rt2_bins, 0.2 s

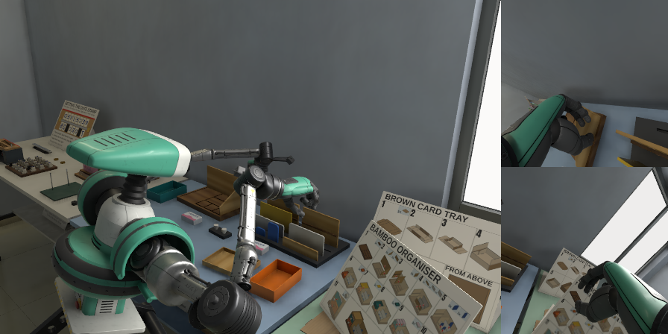R 498 -261 1098, 49 0 -87, 87 0 49, 20, tips 15 30 125, 24 64 126, 6 65 125, -10 40 66, -22 39 59. L 711 330 926, -7 22 -97, -45 -88 -16, 18, tips 14 -30 124, 24 -63 125, 6 -63 125, -10 -41 66, -22 -39 59. Base. Camera -199 -1136 1605, 48 81 -33, 86 -51 1

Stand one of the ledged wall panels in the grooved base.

0 128 128 128 128 128 128 203 128 128 128 128 128 128 128 128 128 128 128 128 128 128 128 139 103 129 130 139 82 207 128 128 128 128 128 128 128 128 128 128 128 128 128 128 128 128 128 128
